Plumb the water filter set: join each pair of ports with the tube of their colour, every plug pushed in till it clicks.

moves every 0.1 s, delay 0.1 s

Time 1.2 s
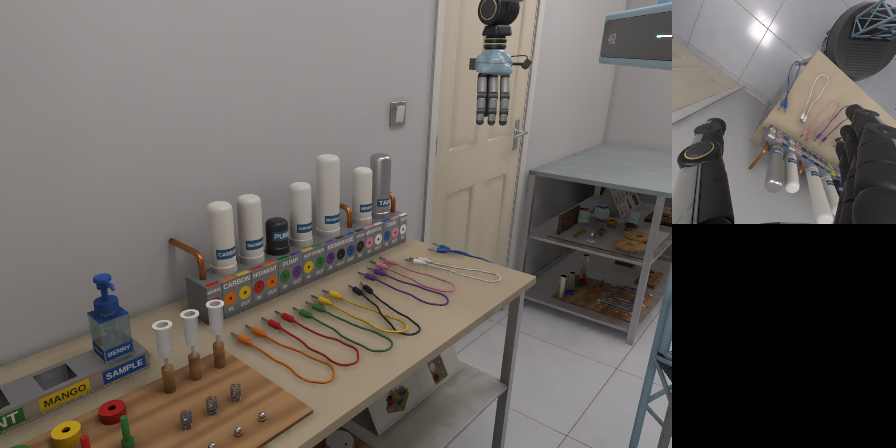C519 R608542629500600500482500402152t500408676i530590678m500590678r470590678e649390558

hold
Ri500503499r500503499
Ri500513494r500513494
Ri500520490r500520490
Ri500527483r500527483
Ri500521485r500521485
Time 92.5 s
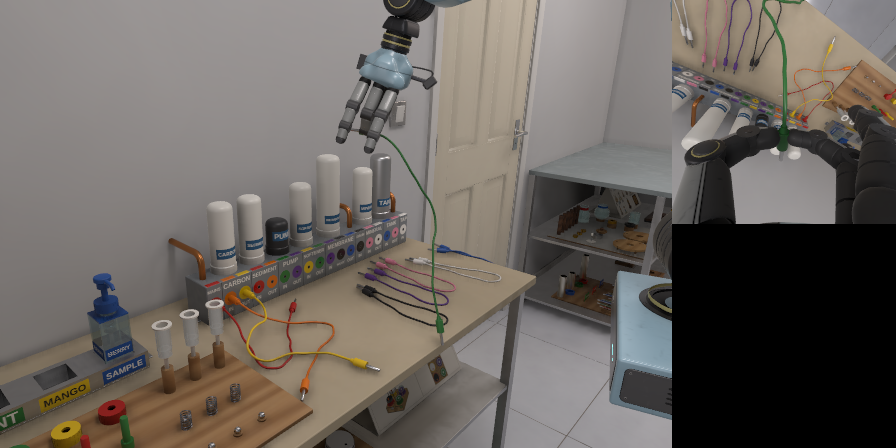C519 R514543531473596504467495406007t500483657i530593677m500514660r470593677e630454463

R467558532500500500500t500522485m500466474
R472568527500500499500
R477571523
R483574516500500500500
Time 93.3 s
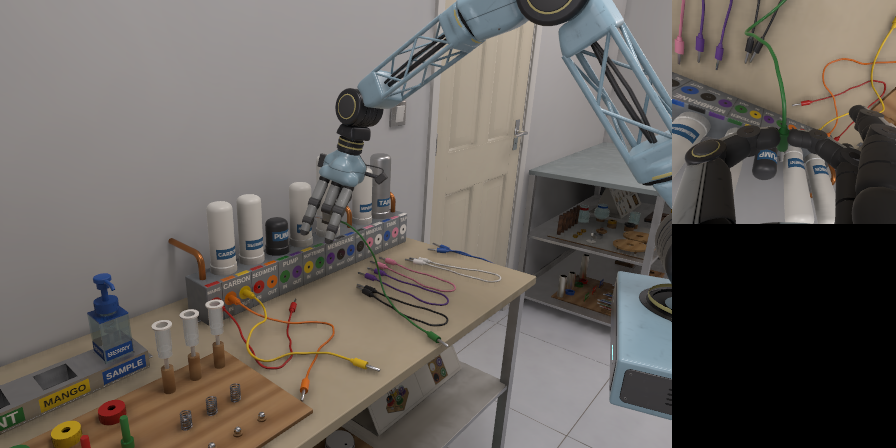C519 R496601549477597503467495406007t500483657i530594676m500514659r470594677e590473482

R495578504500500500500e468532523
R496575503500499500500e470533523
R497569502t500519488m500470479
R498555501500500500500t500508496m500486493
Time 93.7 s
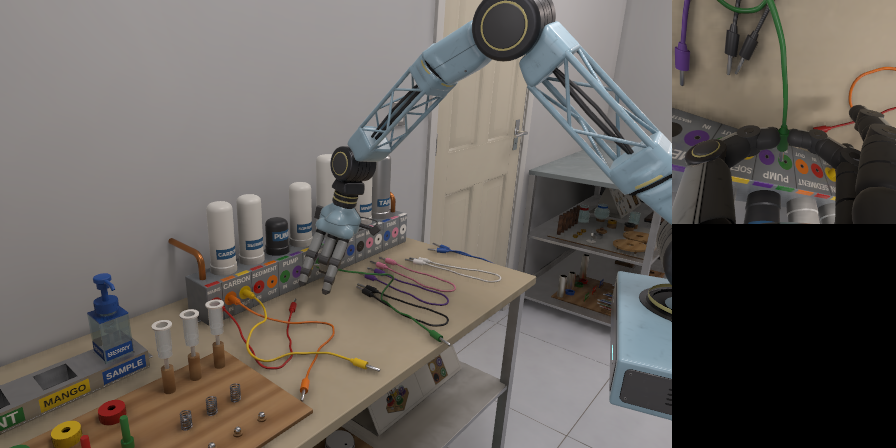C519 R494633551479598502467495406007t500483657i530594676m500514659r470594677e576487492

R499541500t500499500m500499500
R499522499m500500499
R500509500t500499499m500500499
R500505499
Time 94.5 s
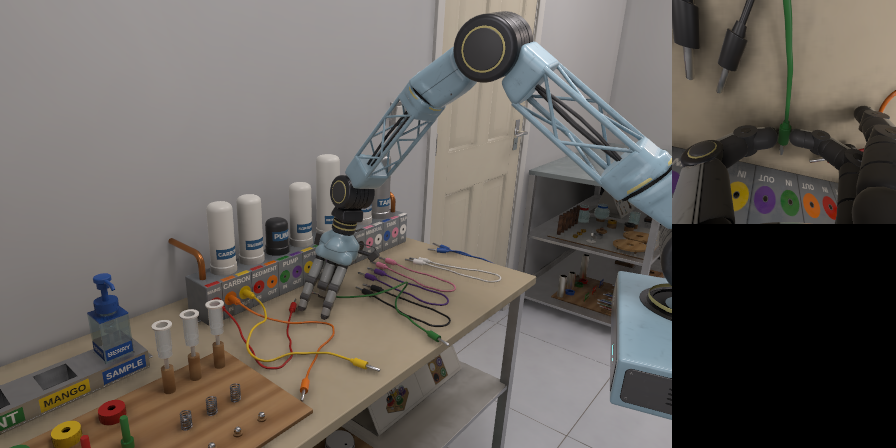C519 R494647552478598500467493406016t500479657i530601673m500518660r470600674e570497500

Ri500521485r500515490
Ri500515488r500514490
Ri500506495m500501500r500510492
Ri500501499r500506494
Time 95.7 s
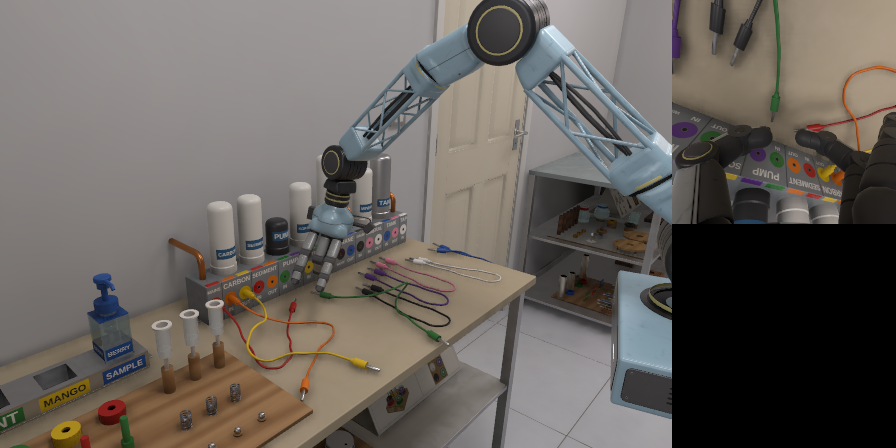C519 R489627547483599499474494404029t500473658i530625657m500525660r470624657e573489492

R460504469498484489500
R467515474499487491500
R476518481499492494500
R486513489499496497500
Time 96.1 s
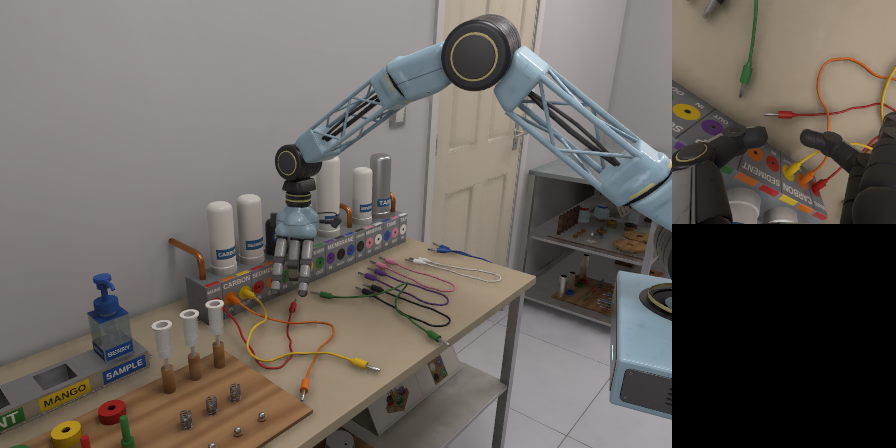C519 R474628536498600494493494400039t500468658i530625657m500530660r470624657e562499488

hold
R499500499
R500500500500500500500
hold
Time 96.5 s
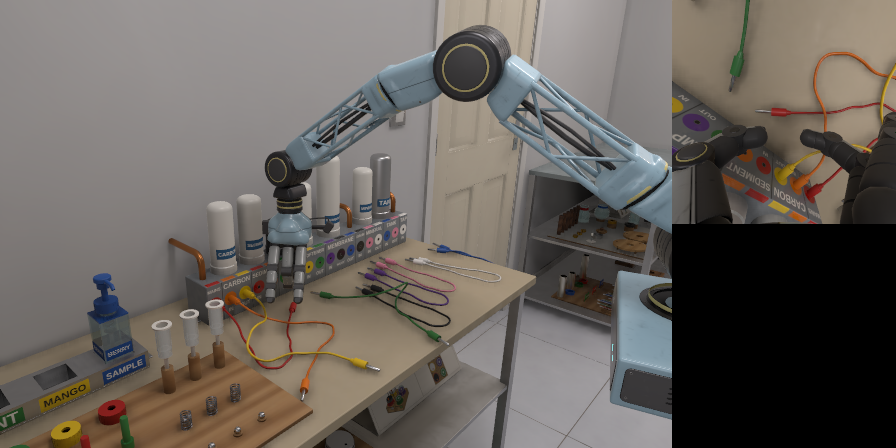C519 R472630534500600494495494400039t500468658i530625657m500530660r470624657e558503487

hold
R500503501500499500500
R500510503500497500500
R499520503500497500500e493511502
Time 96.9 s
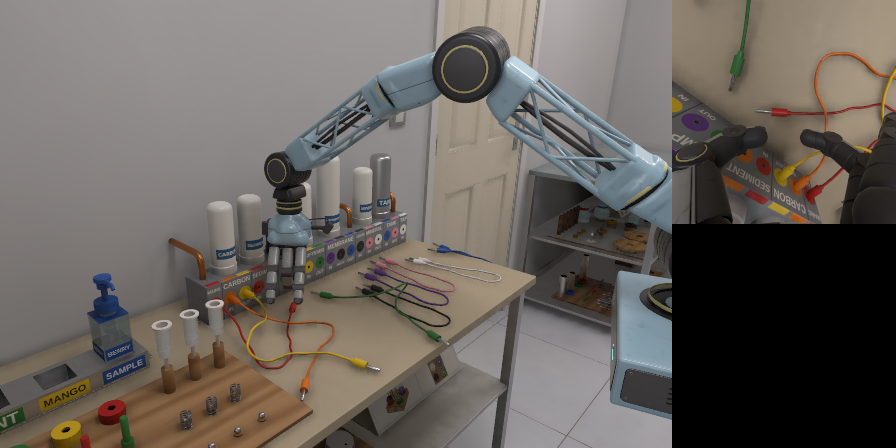C519 R472631534500600494497494400039t500468658i530625657m500530660r470624657e558504488

R499527502e491515503
R499529501500499500500e492515504
R501527501t500503500e493513504
R501520500t500506500m500496500e495509502
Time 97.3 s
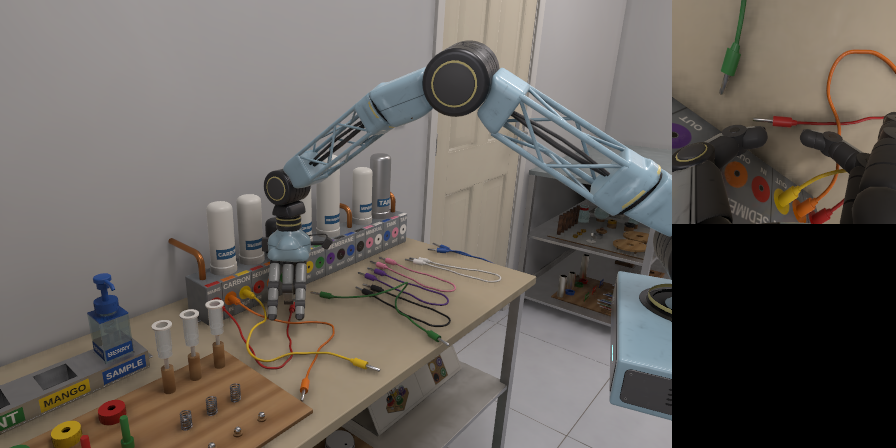C519 R472642535501600494499494400039t500468658i530625657m500530660r470624657e554510489

R501512499t500507500m500495500
R500505500t500504500m500495500
Rt500502500m500495500
R500501500m500500499
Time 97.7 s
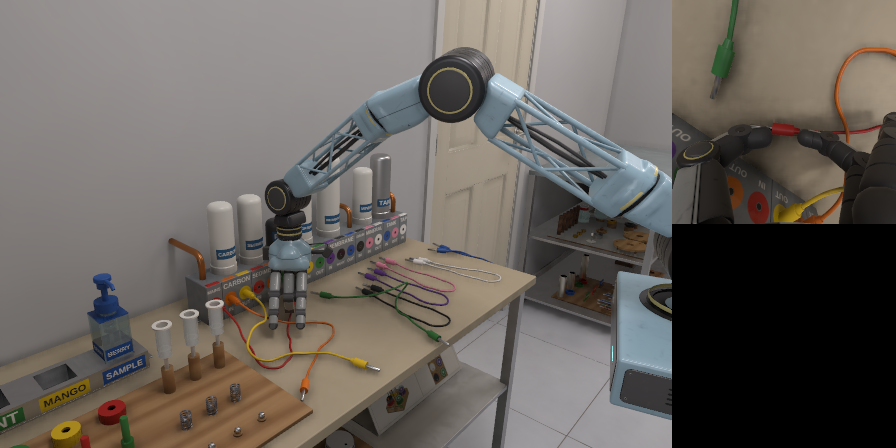C519 R472647535501600494499494400029t500474657i530625657m500527660r470624657e553513490

Rt500497500m500499499
Rt500500499i500499501m500494498r500498502
R500501500t500503499i500495504m500489496r500495505
Rt500505498i500492507m500487495r500493506
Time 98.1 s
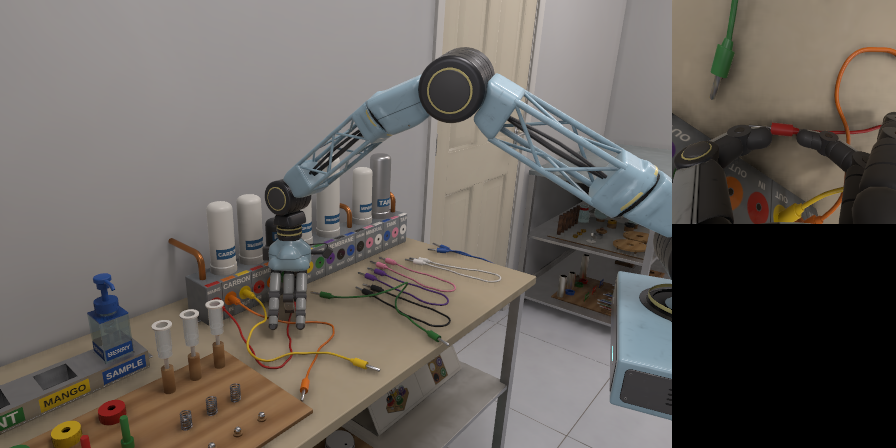C519 R472647535501600494499494400029t500473657i530624657m500525660r470623658e553513490

Rt500506498i500493506r500492506
Ri500492506r500492506
Ri500491506r500492506
Ri500493505r500492505
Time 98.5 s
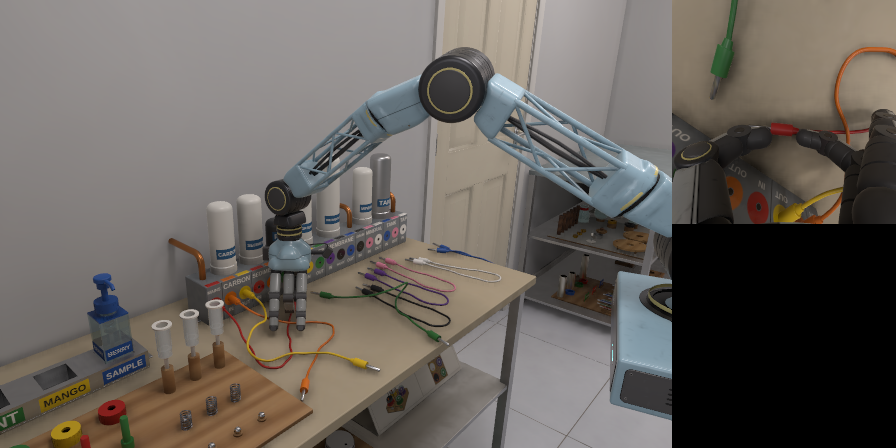C519 R472647535501600494499494400029t500473657i530614666m500525660r470614666e553513490

Ri500492505r500492505
Ri500492505r500492505
Rm500487494r500492505
Ri500495503r500493504
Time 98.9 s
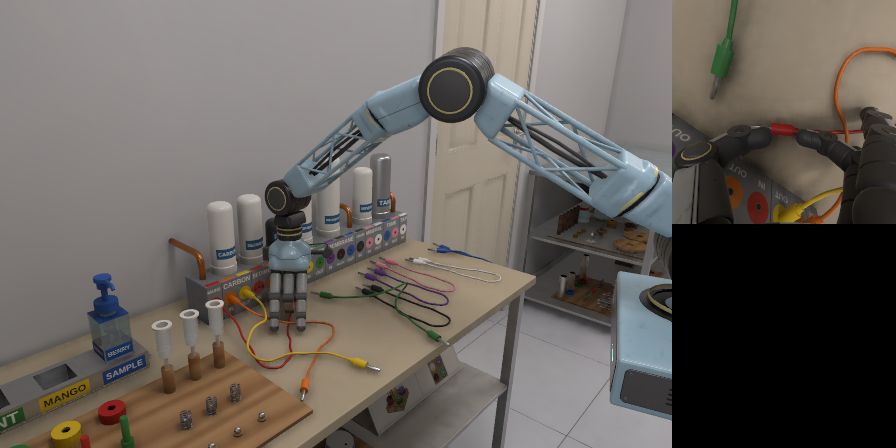C519 R472647535501600494499494400029t500473657i530604672m500525660r470604672e553513490

hold
hold
R502501500
R510501499500504500500
R520501498500508500500
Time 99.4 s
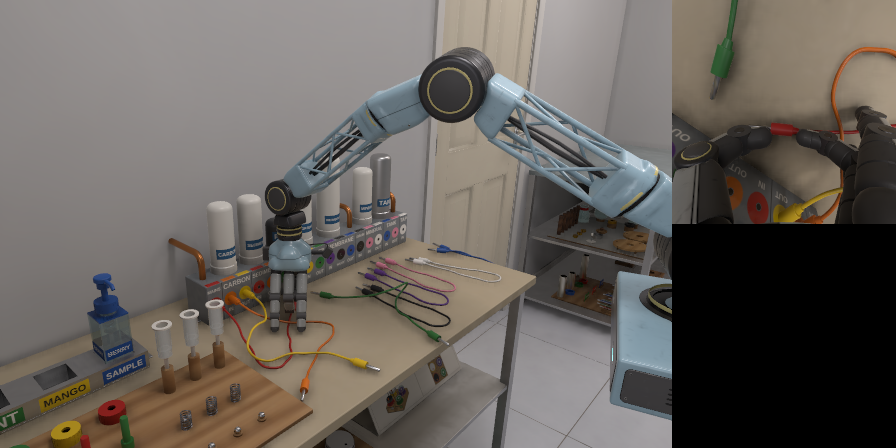C519 R472647535500600494499494400028t500473657i530601674m500525660r470599675e553512490

R529501497500510500500
R534501497499512500500
R536501497499513500500
R535501497500513500500r500499500e512481493
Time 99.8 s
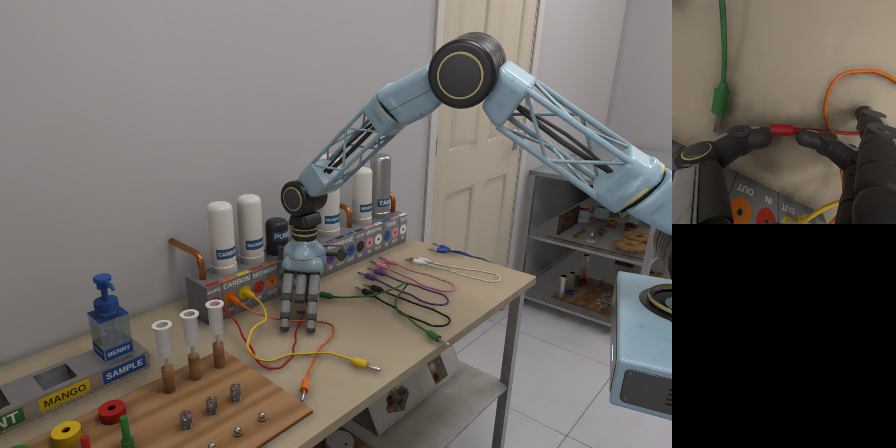C519 R482647534499600494486494401028t500473657i530600674m500525660r470599675e557505489

R530501496500511500500t500503499i500506496m500491496r500506496e509484492
R524501496500508499500t500498501i500517489m500499499r500516491
R514501499499505499500t500495501i500517488m500505500r500516490
Rt500494501i500513490m500506500r500515489
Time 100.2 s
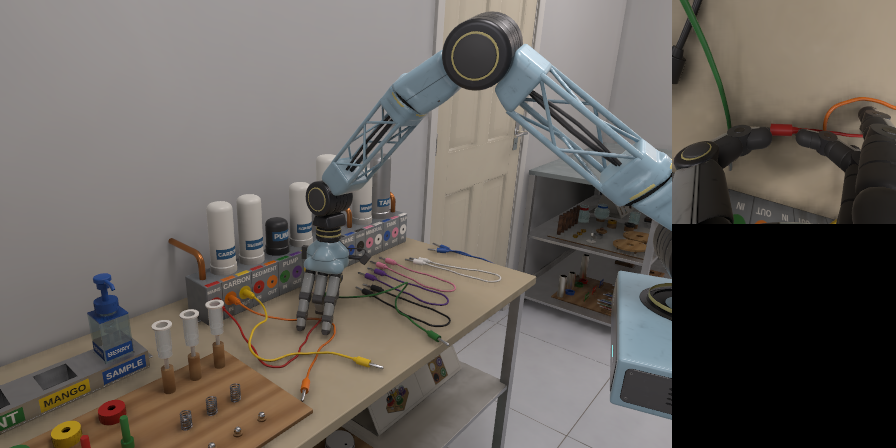C519 R495647533498600495470494405028t500473657i530608670m500525660r470606671e562498486

Rt500494501i500510492m500506500
Rt500495502i500508494m500505501r500509493
Rt500496502
R500501500
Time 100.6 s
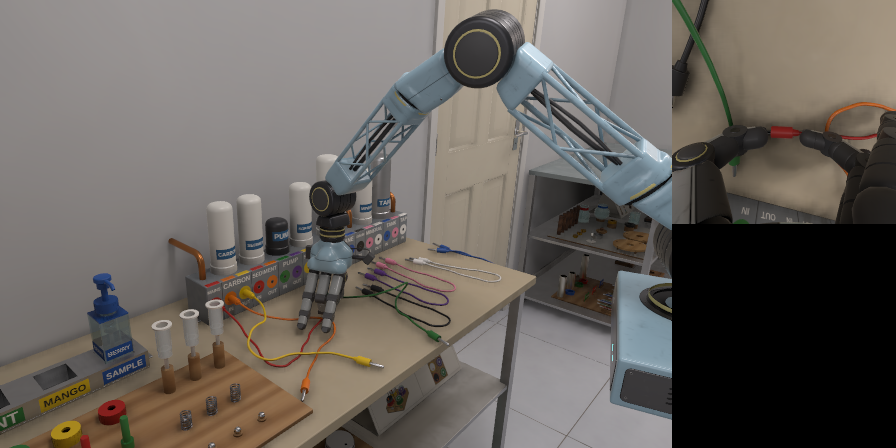C519 R496647533498600494468494405039t500468657i530624658m500530660r470616665e563497486

Rt500497502r500505495
Ri500502498r500504496
Rr500504496
Rr500503497
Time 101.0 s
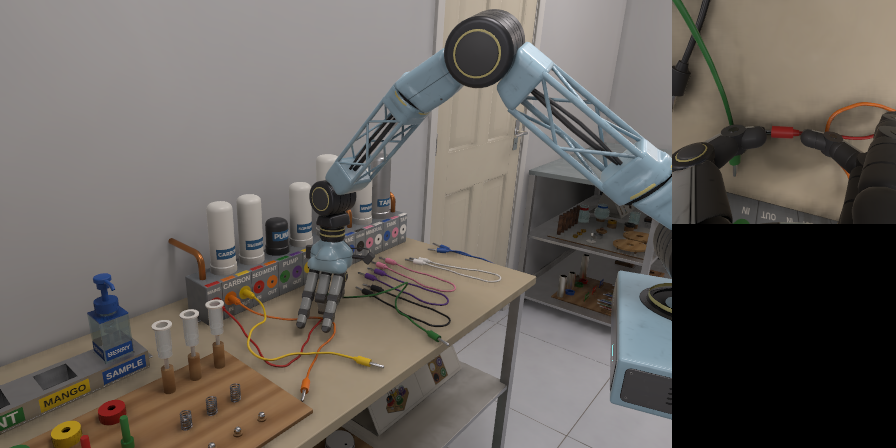C519 R496647533498600494468494405041t500466658i530623659m500531660r470620661e563497486

Rt500499501
hold
Rt500500501r500503497
Rr500503497
Rm500501500r500503497
Rt500500501r500507494
Rm500500501
Rt500500501r500508493
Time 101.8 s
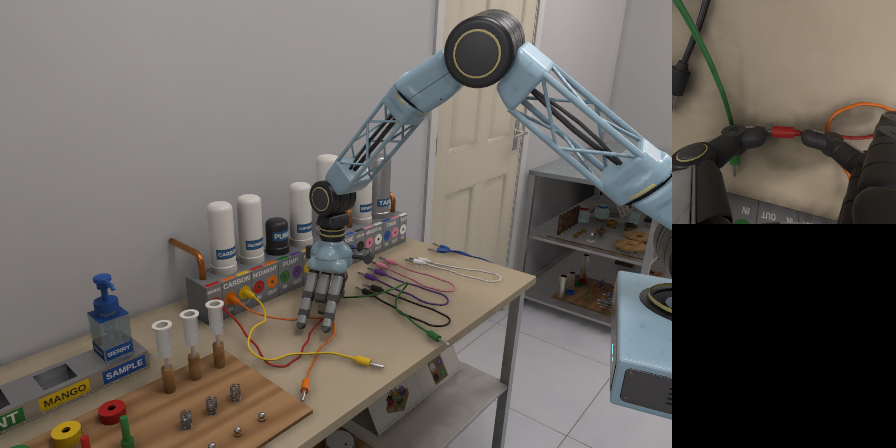C519 R496647533498600494468494405041t500467658i530623659m500532660r470620661e563497486

Rt500500501m500499500r500503497
Rm500499500
Rt500500501
Rm500499500
hold
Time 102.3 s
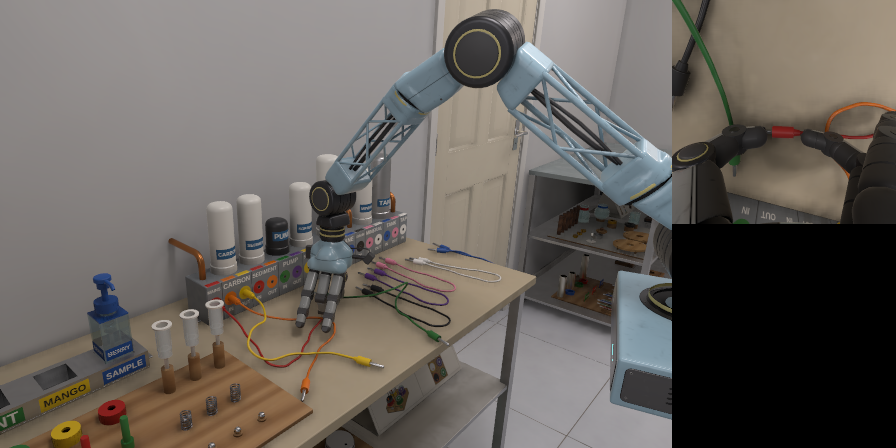C519 R496647533498600494468494405040t500468658i530623659m500531660r470625657e563497486

Rm500498500
hold
hold
hold
hold
Rm500498499
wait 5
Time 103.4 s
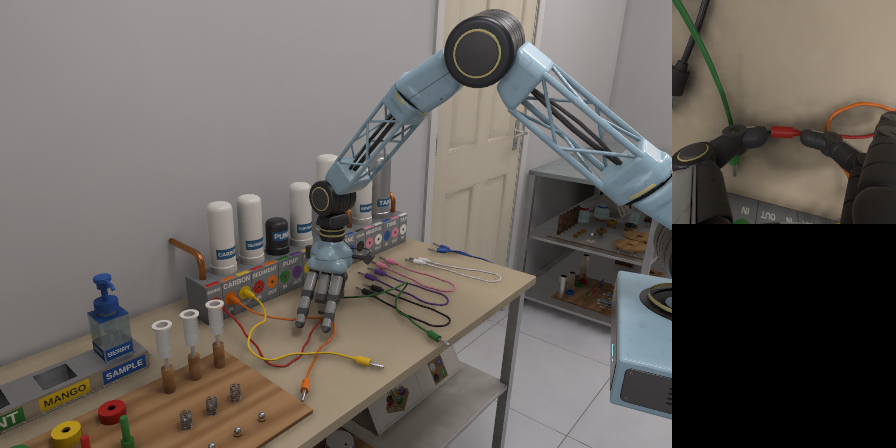C519 R496647533498600494468494405039t500468658i530623659m500530660r470625657e563497486

hold
Rm500499500
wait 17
Rt500499501
hold
hold
hold
hold
hold
hold
R500499500
R500488500500501500500
R499473500500503501500m500500501
R499454499501509501500m500501500
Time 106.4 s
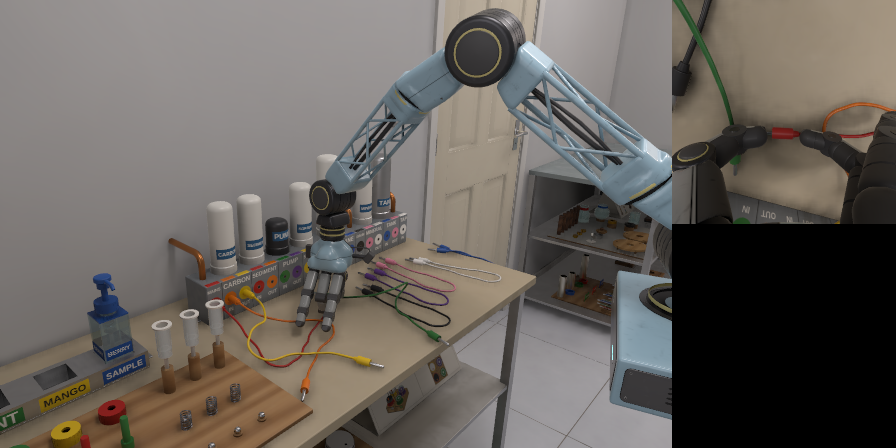C519 R496645533498600494468494406039t500467659i530623659m500530660r470625657e563496486

R499446499501517502500t500503499i500502498m500498500
R499462498502530503500t500506499m500495500e513480472
R499485499504541504500m500495500
R497498498505545503500t500504500m500495500
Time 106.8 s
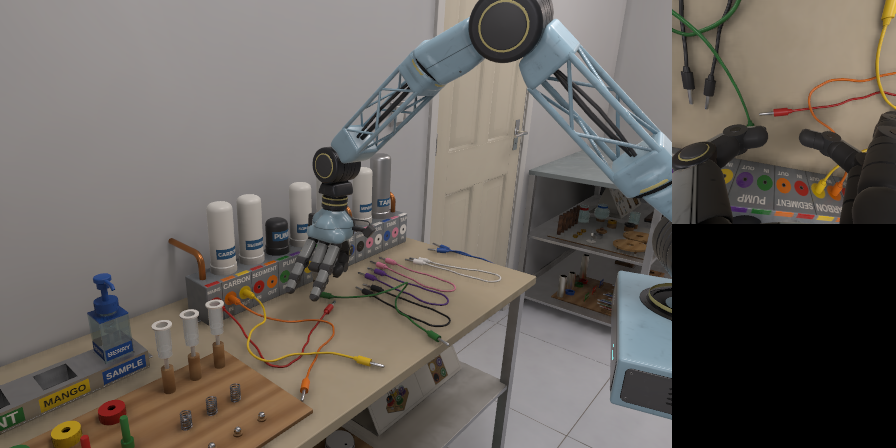C519 R496626532493600497445494417035t500469658i530622659m500528660r470625657e571486478

R498499498505543503500t500503500
R499499499505541502500t500500499i500502498m500496499r500499501e487506460
R499501498506540501500t500507496i500499500m500486493r500495505
R497502497507540500500t500501500i500503497m500501500r500500501
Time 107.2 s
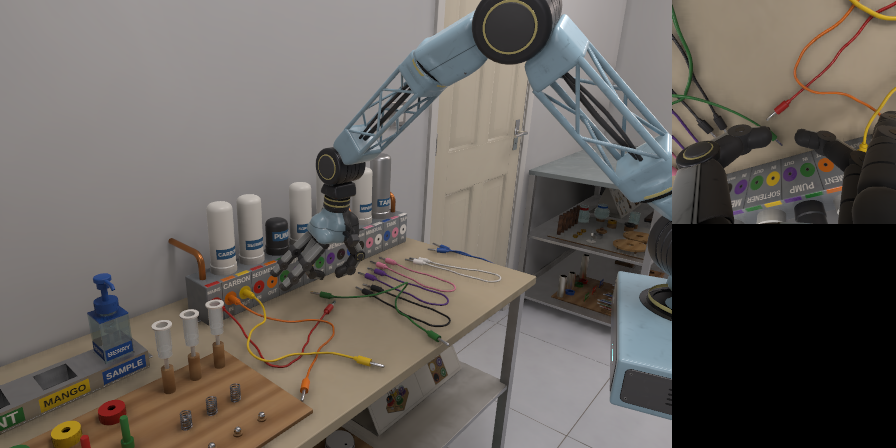C519 R495626532491599509406494466026t500473658i530622660m500523660r470625657e567487463

R498504498506539500500r500501499
R498507499505533500500i500505496m500507503
R499508499504524499500i500505496r500502498
R499506499502513499500i500504496e488516483
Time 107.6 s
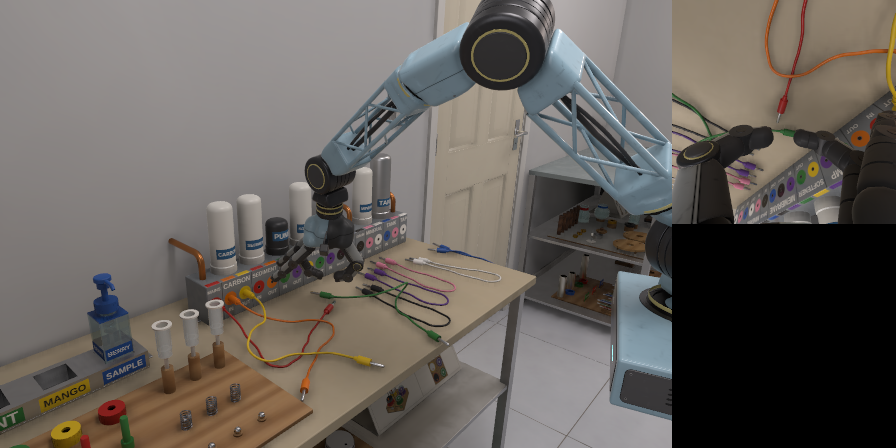C519 R494627532499598519402494521024t500475658i530621660m500522660r470622659e559495447

Ri500502498e494507492
Ri500502498
Ri500504497
R500502500r500503497
